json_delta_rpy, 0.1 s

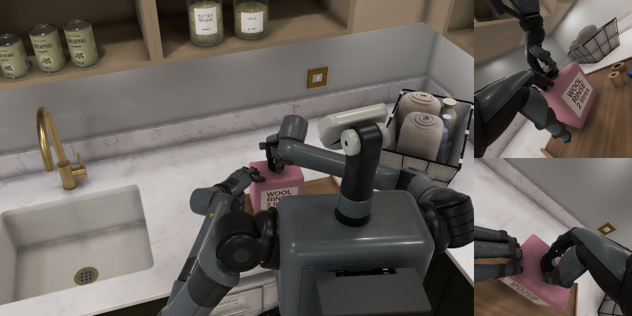R 581 93 1104, -2 1 -100, 98 19 -2, 42, tips 15 16 123, 26 74 125, 6 77 125, -14 43 57. L 495 176 1058, 42 -31 -85, -68 52 -52, 96, tips 17 13 122, 29 -106 124, 6 -107 124, -18 -107 121. Camera -620 228 2108, 78 -1 -63, -4 -100 -3

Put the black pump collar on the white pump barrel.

{"right": {"position": {"x": 0.1, "y": 1.0, "z": -0.2}, "rotation": {"roll": -0.1, "pitch": -0.1, "yaw": -11.3}, "grip": 0.29}, "left": {"position": {"x": -0.1, "y": 0.2, "z": 0.0}, "grip": 0.91}}
